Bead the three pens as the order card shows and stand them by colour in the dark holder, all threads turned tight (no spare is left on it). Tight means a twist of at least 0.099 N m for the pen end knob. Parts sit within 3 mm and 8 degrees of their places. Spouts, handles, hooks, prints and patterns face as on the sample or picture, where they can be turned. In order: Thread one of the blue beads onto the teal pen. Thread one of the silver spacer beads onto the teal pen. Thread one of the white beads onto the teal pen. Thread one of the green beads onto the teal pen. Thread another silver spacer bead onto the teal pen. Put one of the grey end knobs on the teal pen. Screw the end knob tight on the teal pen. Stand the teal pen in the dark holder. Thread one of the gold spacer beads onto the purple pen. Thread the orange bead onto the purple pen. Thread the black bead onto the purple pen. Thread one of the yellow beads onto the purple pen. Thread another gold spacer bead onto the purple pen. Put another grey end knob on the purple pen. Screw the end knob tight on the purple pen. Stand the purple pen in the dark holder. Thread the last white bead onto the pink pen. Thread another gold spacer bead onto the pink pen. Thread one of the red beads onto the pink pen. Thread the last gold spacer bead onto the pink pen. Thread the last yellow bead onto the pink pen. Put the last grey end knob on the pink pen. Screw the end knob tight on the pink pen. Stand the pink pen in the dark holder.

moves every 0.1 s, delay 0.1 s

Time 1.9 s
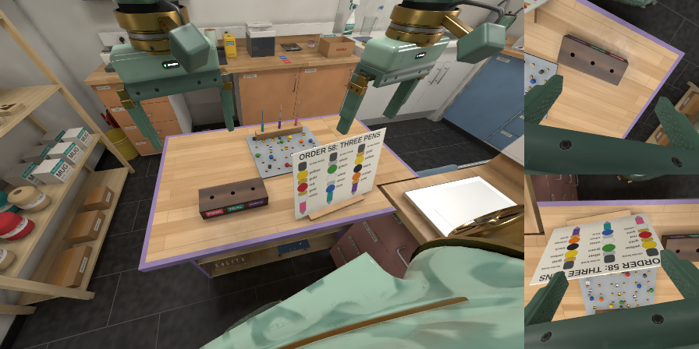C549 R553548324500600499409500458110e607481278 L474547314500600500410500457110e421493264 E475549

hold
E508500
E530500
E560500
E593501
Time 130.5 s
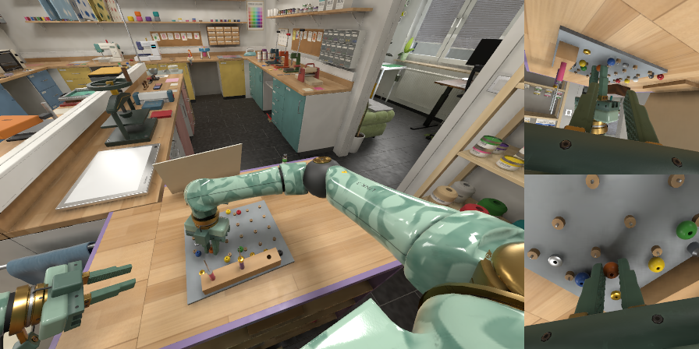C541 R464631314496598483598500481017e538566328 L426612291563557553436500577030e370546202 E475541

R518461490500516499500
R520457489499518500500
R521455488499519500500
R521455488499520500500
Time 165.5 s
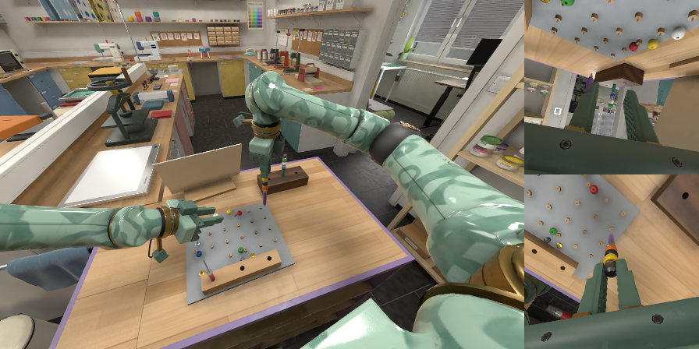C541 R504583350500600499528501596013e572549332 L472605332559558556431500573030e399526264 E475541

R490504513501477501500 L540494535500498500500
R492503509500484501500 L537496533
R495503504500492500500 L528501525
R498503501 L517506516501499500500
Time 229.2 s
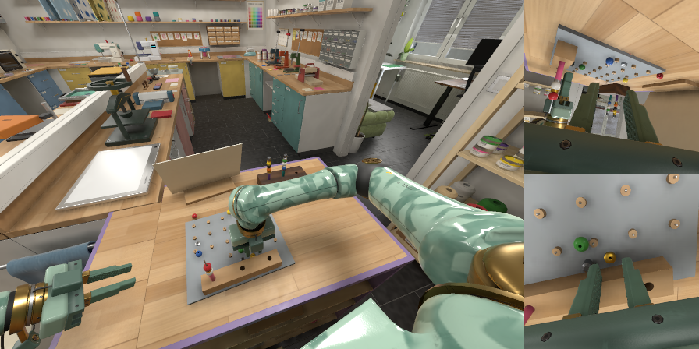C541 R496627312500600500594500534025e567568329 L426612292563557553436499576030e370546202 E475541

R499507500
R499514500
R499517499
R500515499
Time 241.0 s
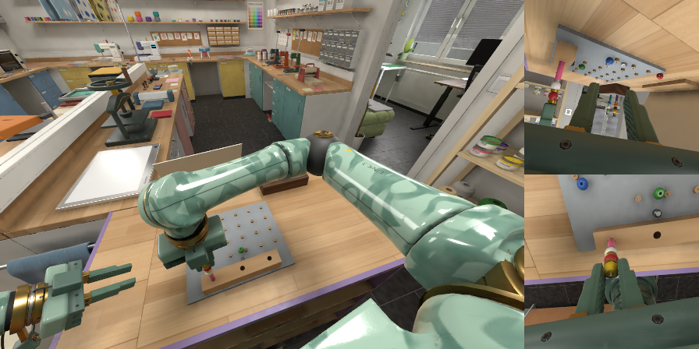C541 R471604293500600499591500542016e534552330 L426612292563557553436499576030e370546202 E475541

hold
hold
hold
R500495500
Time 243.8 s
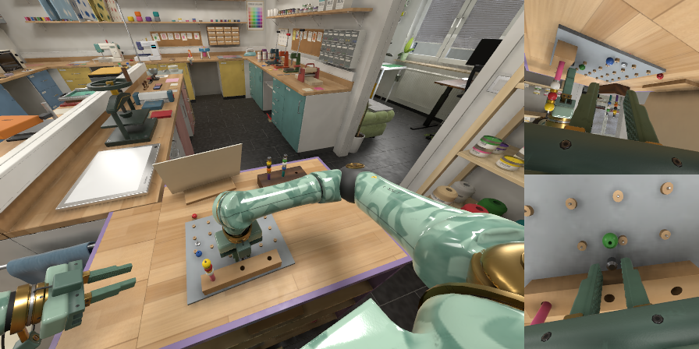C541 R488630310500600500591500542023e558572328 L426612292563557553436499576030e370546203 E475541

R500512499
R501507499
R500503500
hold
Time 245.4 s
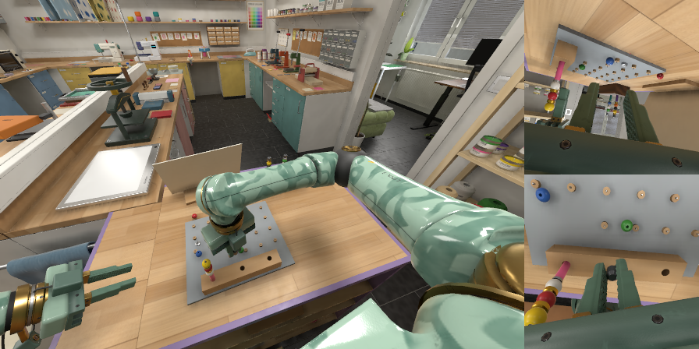C541 R484612306500600500575500566013e552562331 L426612292563557553436499576030e370546203 E475541

R484463484500469500500 L505500499
R485464485500470500500 L513500498500501500500
R484469484499471500500 L525501497500502500500
R483477483499473500500 L538503496500503500500
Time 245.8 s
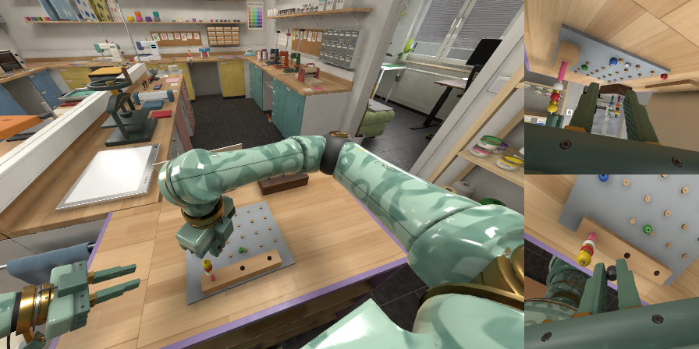C541 R477596299500600501537499593013e542553332 L430612292563557553436500577030e370546204 E475541

R485487485500479500500 L546504496500503500500
R489496489500487501500 L550503496500504500500
R494502494500493501500 L550503496500504500500
R499504498 L547506497500503500500e521475567
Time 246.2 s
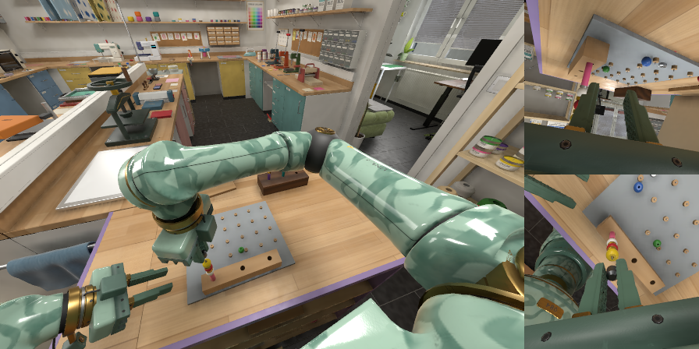C541 R471592293500600500510500599013e533550330 L450614290566557549441499580030e371541219 E475541

R501503500 L537508500e520490551
L525508503500501500500e514504531
L514506503e507508515
L505503502e503504506
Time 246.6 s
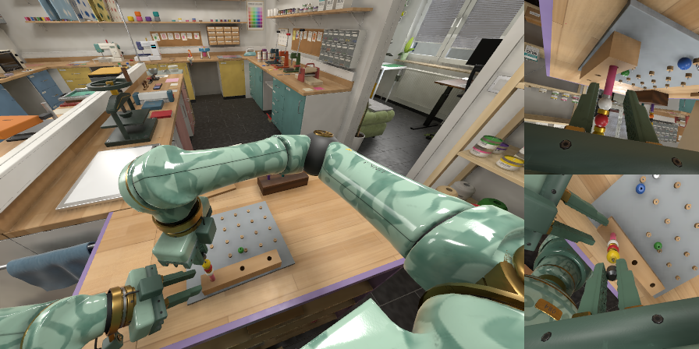C541 R471593293500600500509500600013e532551329 L464617290567557547443500582030e379536241 E475541

hold
hold
hold
R499504501 L506504503e502506505
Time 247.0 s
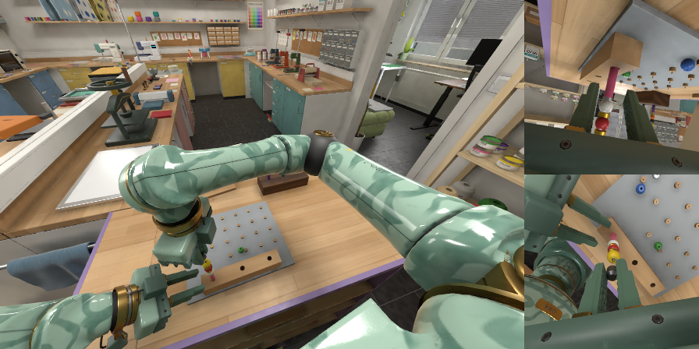C541 R471593293500600500509500600013e532551329 L465618291567557547443499582030e380537243 E475541

R499508502 L511509508e505511511
R500510501 L513511510e509513515
R501510500 L514511509e510511516
R501509499 L512509507e509508514
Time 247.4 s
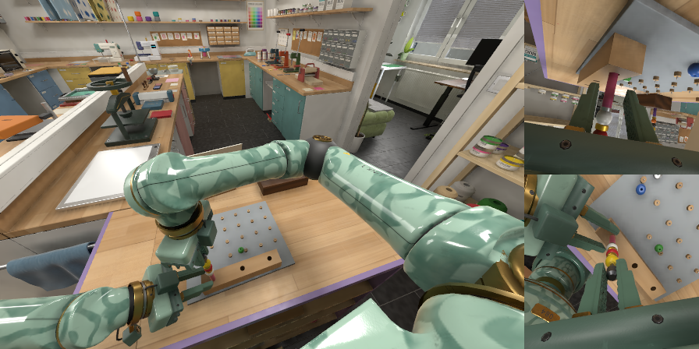C541 R470596294500600500509500600013e532554329 L469622294567557547443500582030e382541247 E475541

R500507500 L508506505e507505510
R498505501 L504503502e504503505
R497503501 Le502501502
hold
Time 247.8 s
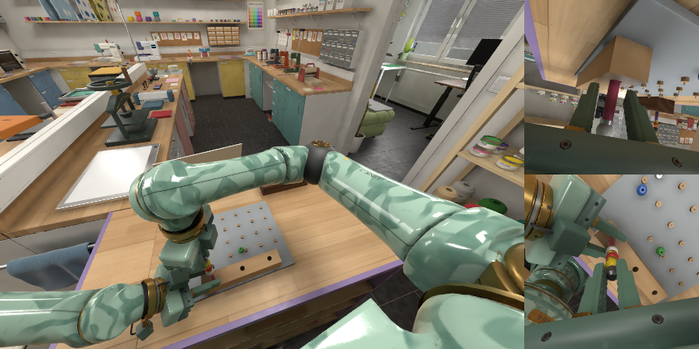C541 R470599294500600500509500600013e533557328 L472624296567557547443500582030e385543251 E475541

L500499500500500501470
R500502500500500500500
hold
hold
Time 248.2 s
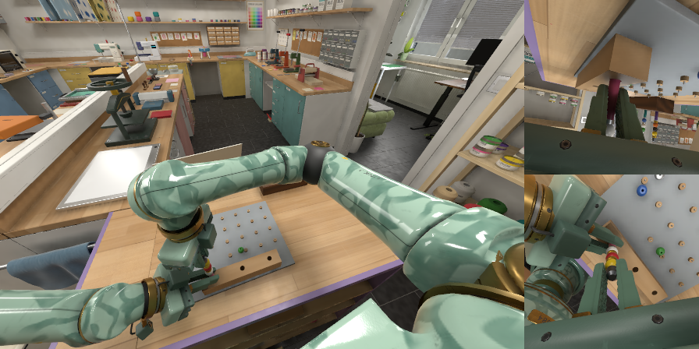C541 R470599294500600500509500600013e532557328 L472624296567557547443499582010e386543252 E475541

R500502499500504500500
R500502500500523500500e501496501
R501502501500543500500
R501501502500553500500
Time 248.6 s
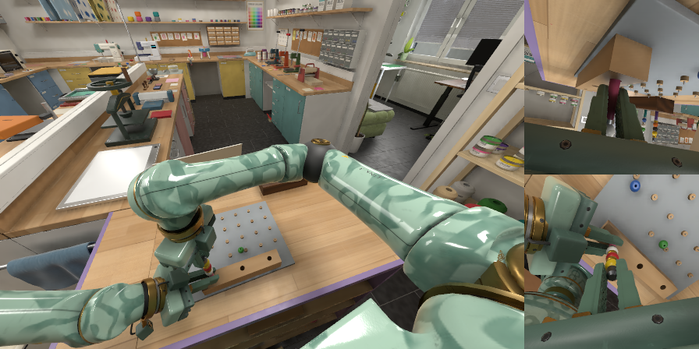C541 R470599294500600500532500595013e532556329 L472624296567557548443499582010e385543252 E475541

R501501501500555500500
R502501501500556500500e502483503
R502501501500555500500
R502501500500555500500
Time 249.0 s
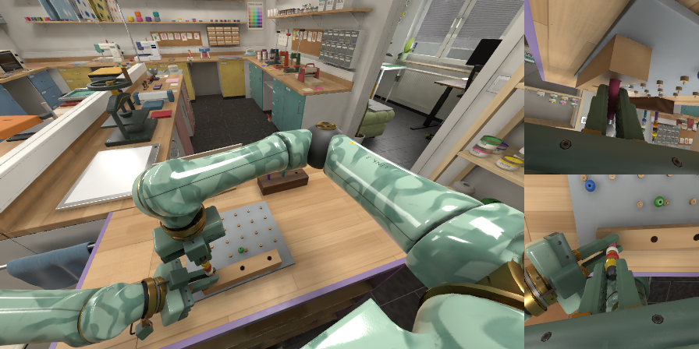C541 R470599295500600499591500542013e534547330 L472624296567557547443499582010e386542252 E475541

R502501500500555499500
R502501499500554499500
R502501499500556500500e500481499
R502501499500556500500
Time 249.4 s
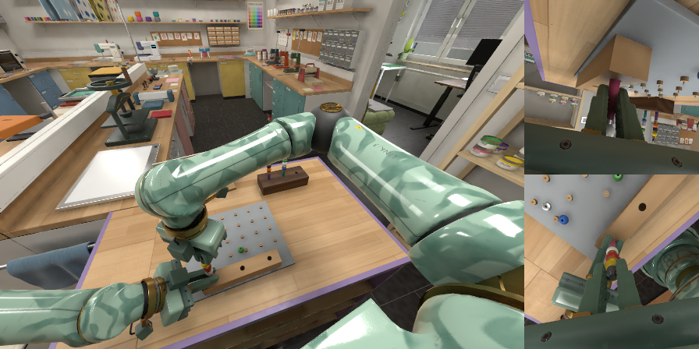C541 R471599295500600500592500461013e534538331 L472624296567557547443499582010e386542252 E475541

R502501498500554499500
R501501498499554500500
R501501497499555500500
R501500497500554499500
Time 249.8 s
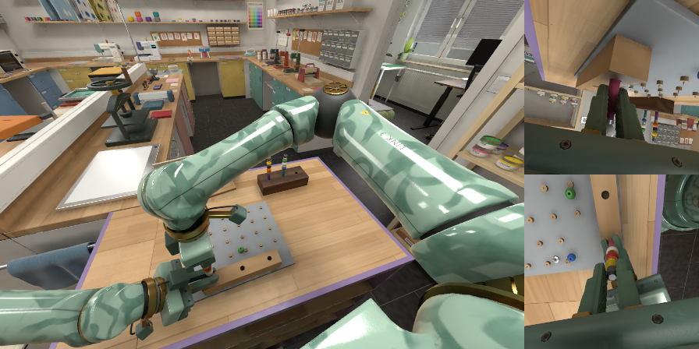C541 R472600294499600500534500406013e534529330 L472624296567557547443499582010e386543252 E475541

R500500497500554499500e494482494
R499500497499554500500
R499500497499555501500
R499500497499555500500
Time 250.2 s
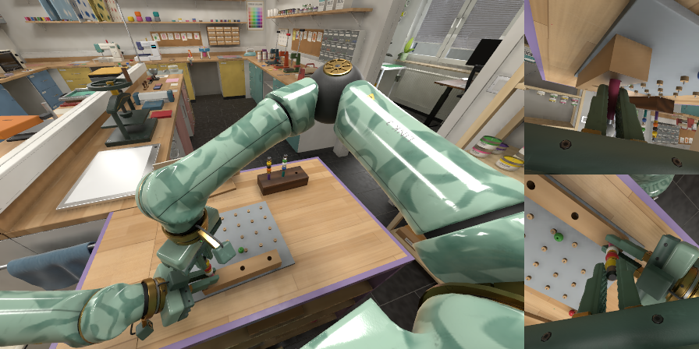C541 R472600294500600500455500411013e531521327 L472624296567557547443499582010e385543252 E475541

R498500497499555500500
R497500497499555500500
R498500498499551501500
R498500498499532501500
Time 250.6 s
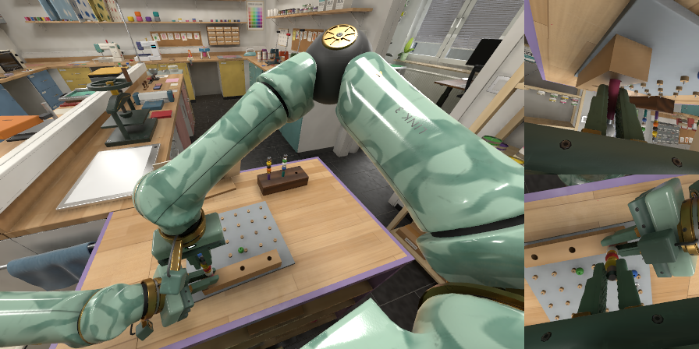C541 R471600293501600501404501473013e528511322 L472624296567557548443499582010e385543252 E475541

hold
L501500500499500500500
R500500499
hold
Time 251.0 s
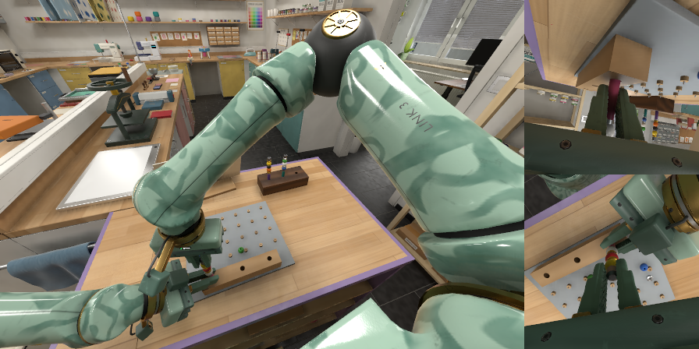C541 R471600293500600500400500491013e527508320 L472624296567557548443499582010e385543251 E475541

R500500499500500501510
R500500499500500500508
hold
R500500502
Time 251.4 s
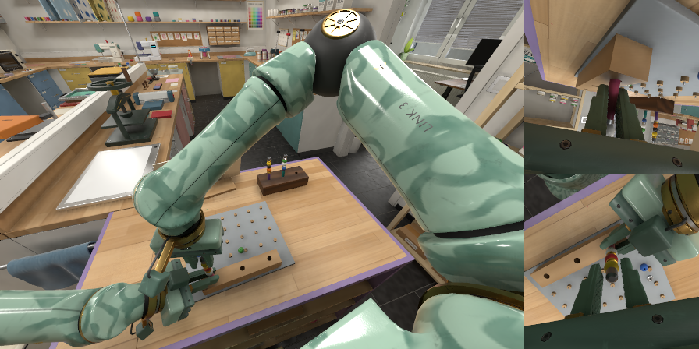C541 R471600293500600501400500492021e527508320 L472624296567557547443500582010e386543252 E475541

R500500504500496501500
R500499503500477501500
R500499500500457500500
R500500500500448500500
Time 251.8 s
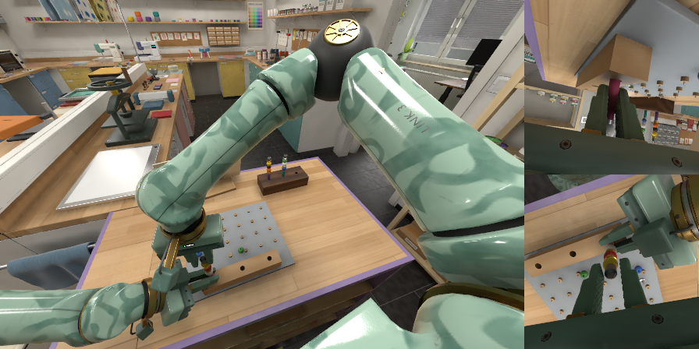C541 R471600294500600500405500469021e528510322 L472624296567557547443500582010e386543252 E475541

R500500500501446500500
R501500500501446500500
R501500500501447500500
R500500500500446500500
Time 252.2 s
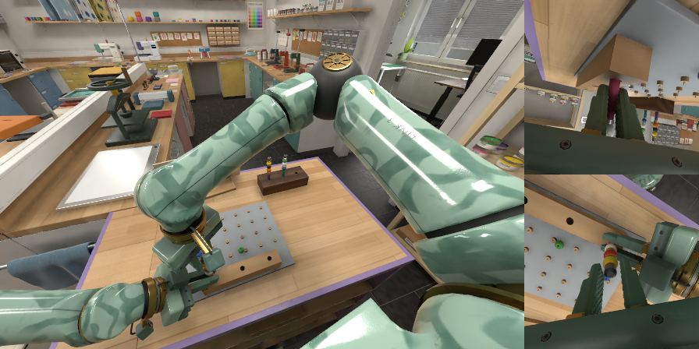C541 R471600294500600500457500410021e530519326 L472624296567557547443500582010e386543252 E475541

R500500500500446500500e504524507
R501500500501446500500
R501500500501446500500
R500500499501447500500
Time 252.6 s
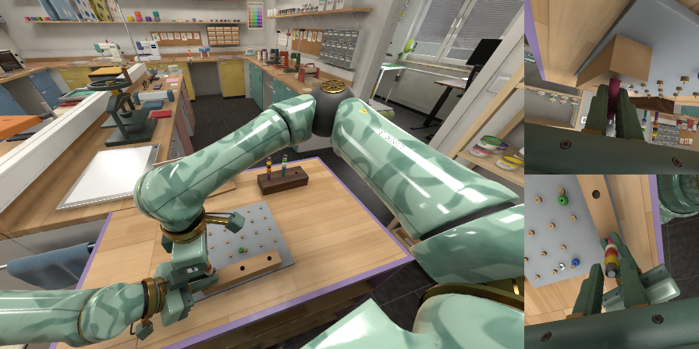C541 R471600294500600500536500407021e532528329 L472624296567557547443500582010e386543252 E475541

R500500499500447500500
R501500500500446500500
R501500500500446500500e502523502
R500500500501446500500
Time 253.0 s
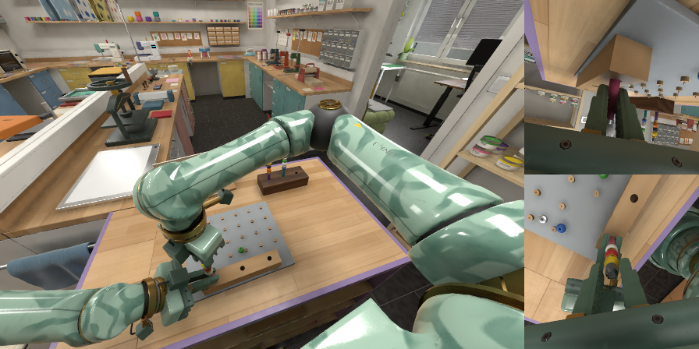C541 R471600294500600499592500461021e533536330 L472624296567557547443500582010e386543252 E475541

R500500500501446501500
R500500499500446501500
R501500499500447500500
R501500500501447500500e500521498
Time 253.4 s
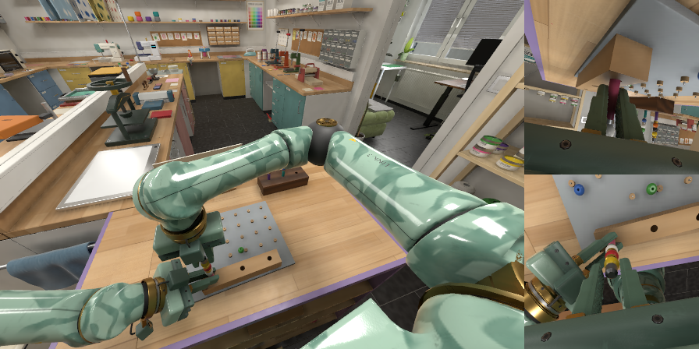C541 R471600294500600499591500541021e534545330 L472624296567557547443500582010e386543252 E475541

R500500500501446500500
R500500499500446500500
R501500499500447500500e499521496
R501500500500447500500
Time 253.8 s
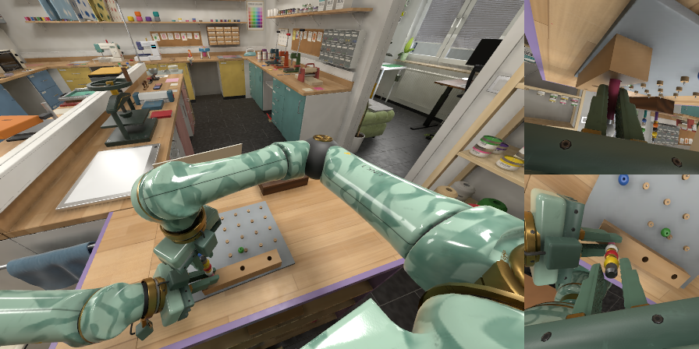C541 R471600294500600500534500594021e533554329 L472624296567557547443500582010e386543252 E475541

R500500500500446500500
R500500500500446500500
R501500500500450501500e499520493
R501500499500469501500
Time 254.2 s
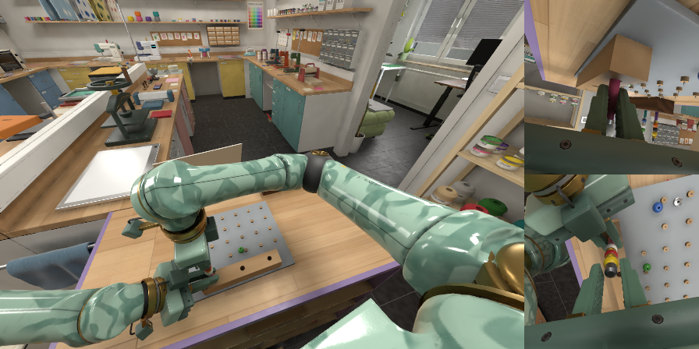C541 R471599294500600500456500590021e533562327 L472624296567557547443500582010e386542252 E475541

R500500499500489500500
hold
R500500500500500500479
hold
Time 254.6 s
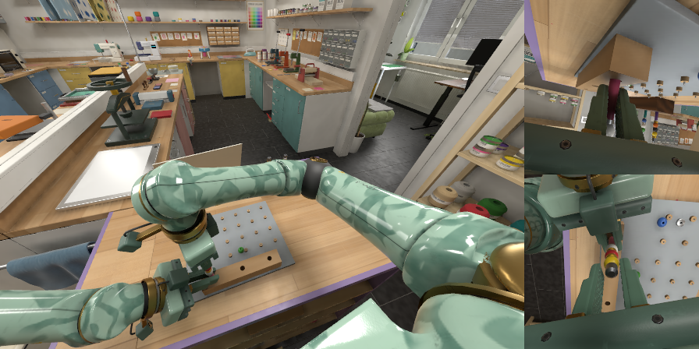C541 R471600294500600500440500580021e532566326 L472624296567557547443500582010e386543252 E475541

hold
hold
R500500499501504500500
R500500499501523500500
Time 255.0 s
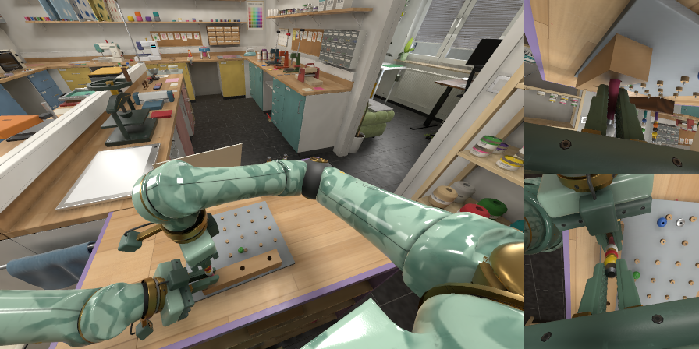C541 R471600294500600500440500580012e533566326 L472624296567557547443500582010e386542252 E475541

R500500500500544500500
R500499500500554500500e502482506
R500499500500555500500
R500499500500554500500
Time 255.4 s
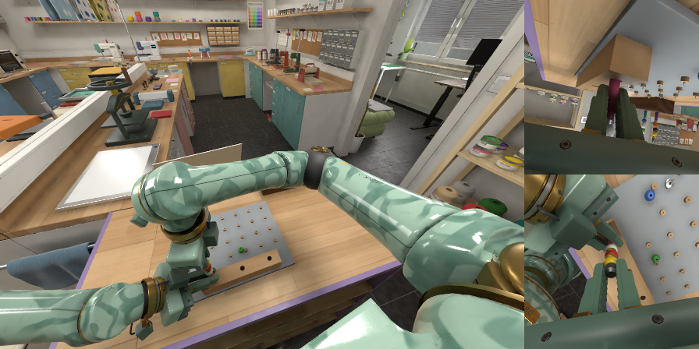C541 R471600294500600500500500600012e533560328 L472624296567557547443500582010e385543252 E475541

R500499500500555500500
R500499500500555500500e500480503
R500499500500554500500
R500499500500555500500
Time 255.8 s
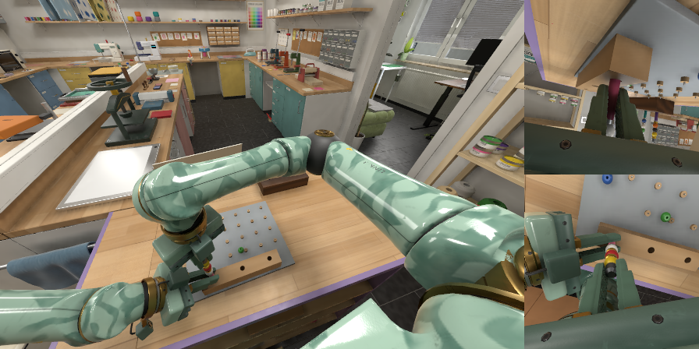C541 R471600294500600500573500568012e534551330 L472624296567557547443500582010e386543252 E475541

R500499500500555500500
R500499500500556499500e499480501
R500499499500555500500
R500499499500555500500
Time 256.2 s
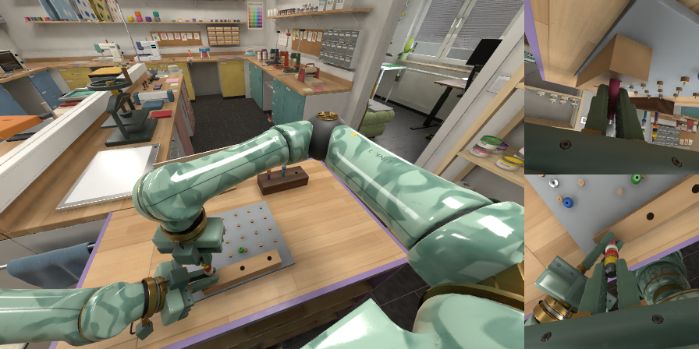C541 R471600294500600500600500491012e533542330 L472624296567558547443500582010e386542252 E475541

R500498499499555500500
R500498500499555500500 L500500500
R500498500500555500500
R500498499500555500500e498482497
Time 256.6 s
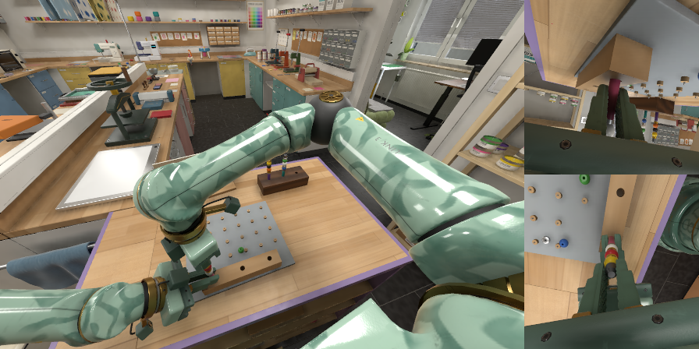C541 R471600294500600500561500421012e533533330 L472624296567557547443500582010e386542252 E475541

R500498499499555500500
R500498499499555500500
R500498499499554500500
R500498498499555500500
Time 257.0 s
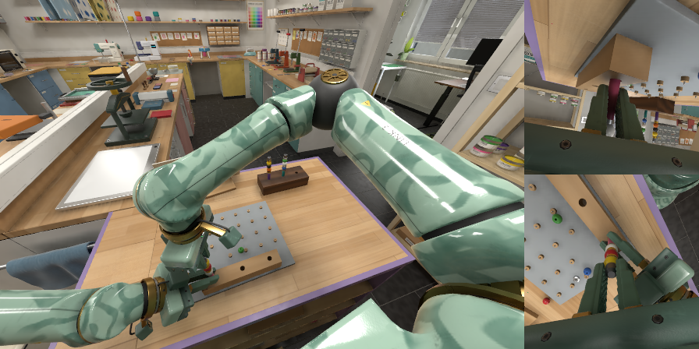C541 R471600294500600500483500401012e531524328 L472623296567557547443500582010e386542252 E475541

R500498499500555500500
R500498499500555500500
R500498498499554501500
R500498498499554501500
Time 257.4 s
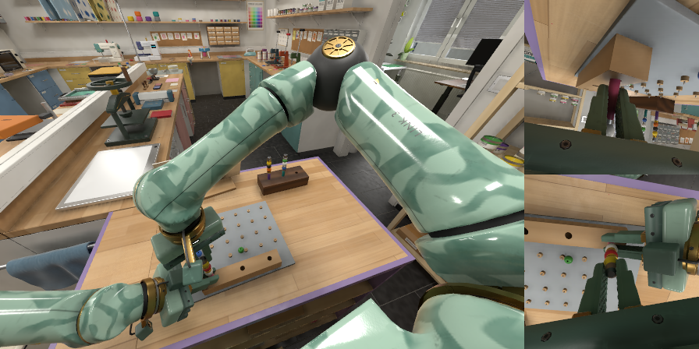C541 R471600294501600501416501446012e529514324 L472623296567557547443499582010e385543252 E475541

R500498498499555500500
R500498498499555500500
R499498498499552501500
R500498498500532501500e497489492
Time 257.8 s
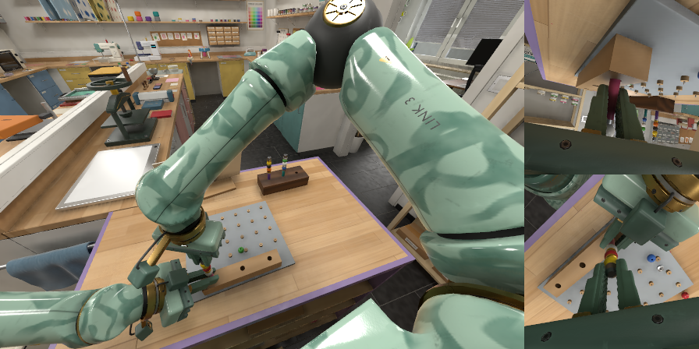C541 R471600294501600500403500524012e526505318 L472623296567557547443499582010e385543251 E475541

hold
hold
hold
R499498498499499500510
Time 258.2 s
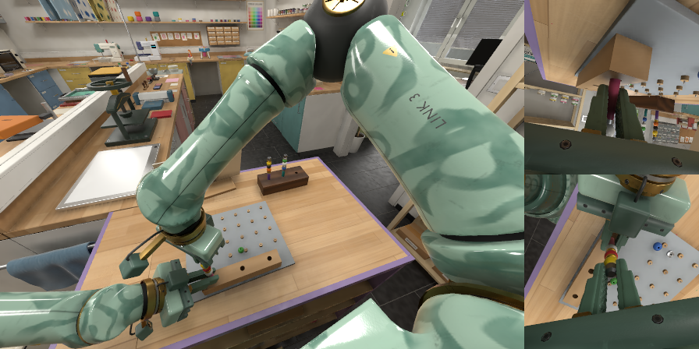C541 R471600294500600501410500543012e525502316 L472624296567557548443499582010e385543251 E475541

R499498498499499500508
hold
hold
R501500500500496500500
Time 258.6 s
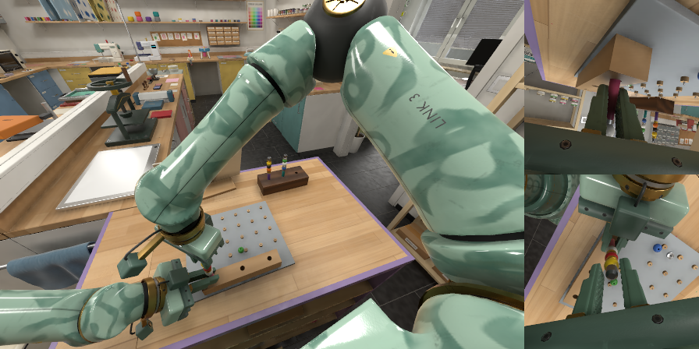C541 R471599294500600500409500542020e525502316 L472624296567557547443500582010e385543252 E475541

R501500500500478500500
R500500500501457500500
R500500501501448501500
R500500500500447500500
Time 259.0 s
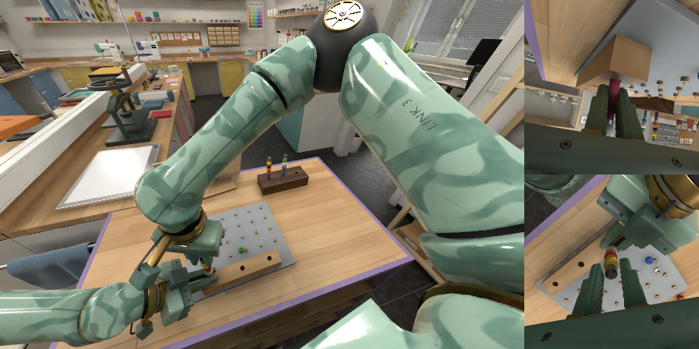C541 R471600294500600500400500500020e526506319 L472624296567557547443500582010e385543252 E475541

R501500500500446500500
R501500500500446500500
R501500500501446500500
R500500500501446500500
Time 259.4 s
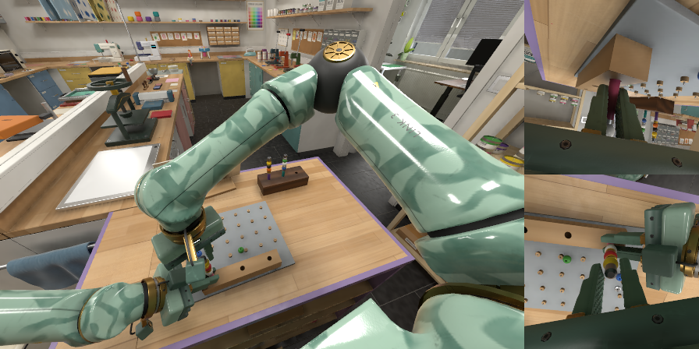C541 R471600294500600500431500428020e530516325 L472624296567557547443500582010e385543252 E475541

R500500500500446500500
R500500500500446500500
R500500500501446500500
R500500499501447500500
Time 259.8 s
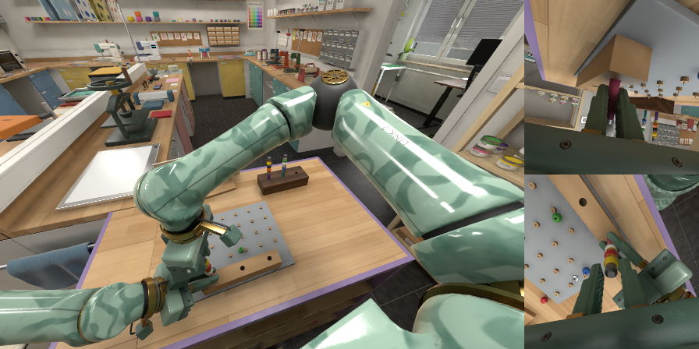C541 R471600294500600500506500400020e532524328 L472624296567557547443500582010e385543252 E475541

R501500499500447500500e504523505
R501500500500446500500
R501500500500446500500
R500500500500446500500
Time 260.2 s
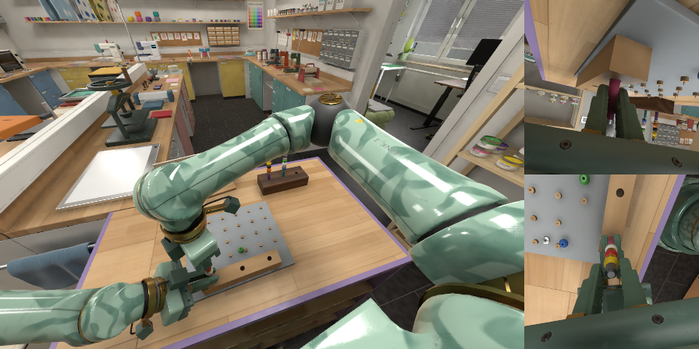C541 R471600294500600500576500435020e533534330 L472624296567557547443500582010e385543252 E475541

R500500500500446500500
R501500499501447501500
R501500499501446501500e501523500
R500500500500446500500
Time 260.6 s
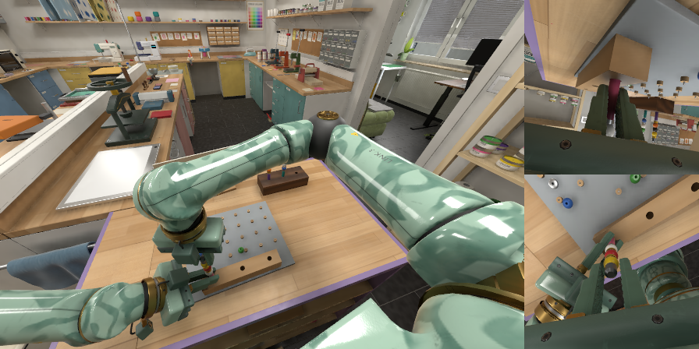C541 R471600294500600500599500511020e533542330 L472624296567557547443500582010e385543252 E475541

R500500500500446500500
R500500500501446500500
R501500499501446500500e499521497
R501500499500447500500
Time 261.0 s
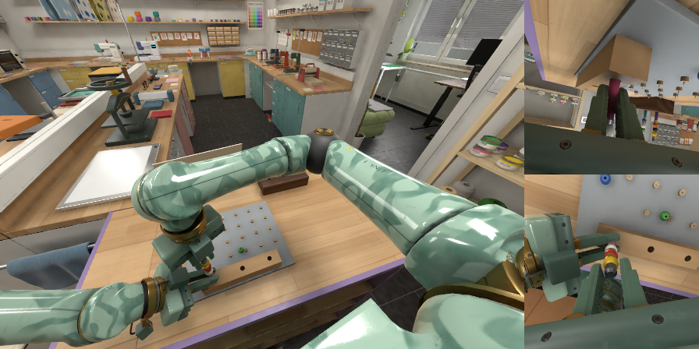C541 R471599294500600500560500580020e533550330 L472624296567557547443500582010e385543252 E475541

R500500500500447500500
R500500500500446500500
R501500500500446500500e499522493
R501500500500449501500
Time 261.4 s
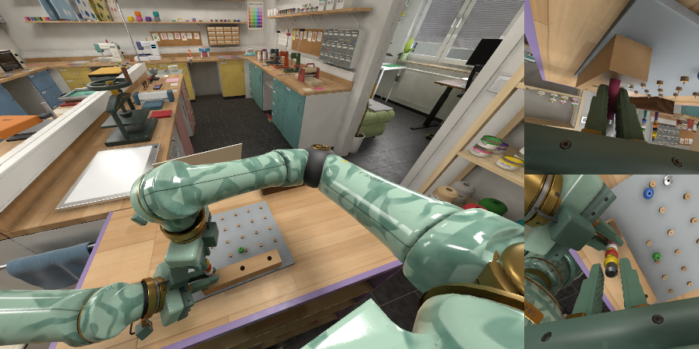C541 R471599294501600500483500599020e533559328 L472624296567557547443500582010e386542252 E475541

R500500500500469501500
R500500499500489500500
hold
R500500500500500500479
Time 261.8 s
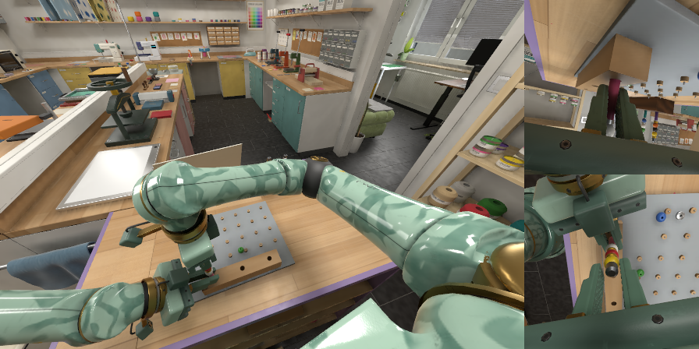C541 R471600294500600500447500585020e533565326 L472624296567557547443500582010e385543252 E475541

hold
hold
hold
R500500499500504500500
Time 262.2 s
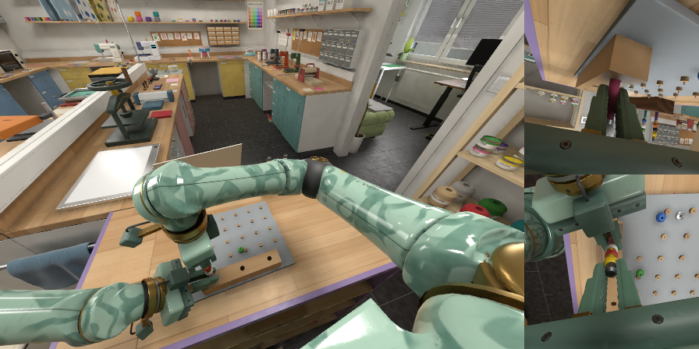C541 R471600294500600500448500585013e533565326 L472624296567557547443500582010e385543252 E475541

R500499499500523500500
R500499499500544499500
R500499500500553499500e501481506
R500499500500555500500
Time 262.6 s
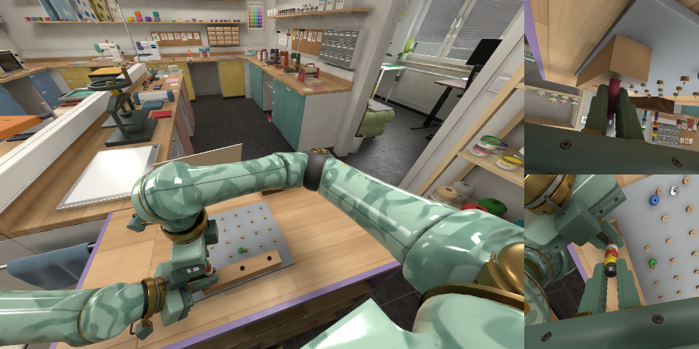C541 R471600294500600500489500599013e533561328 L472624296567557547443500582010e385543252 E475541

R500499500500555500500
R500499500500555500500
R500499500500555500500e500480503
R500499500500555500500
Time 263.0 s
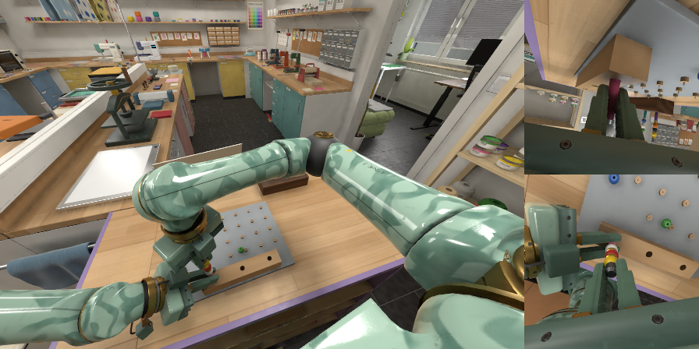C541 R471600294500600500566500575013e533552330 L472624296567557547443500582010e385543252 E475541

R500499500500554500500
R500499500500555499500
R500498499500556499500e498481500
R500498499500555500500
